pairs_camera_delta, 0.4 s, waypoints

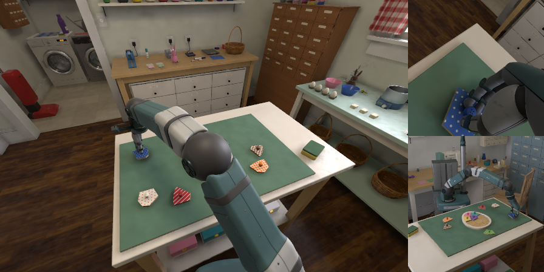R -283 61 737, 4 92 39, -44 -33 83, 11, tips 15 34 124, 25 60 126, 7 60 125. Base. Camera 574, 0 -75 -66

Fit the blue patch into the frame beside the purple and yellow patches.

position x=+70 y=-14 z=+1 rotation rx=-10.6 ry=+25.5 rz=+27.8 grip=-4 thumb thumb_x=+0 thumb_y=+3 thumb_z=-1 index index_x=+0 index_y=-1 index_z=+0 middle middle_x=+0 middle_y=-1 middle_z=+0 | base forward=+0 left=+0 turn_left=+0.0
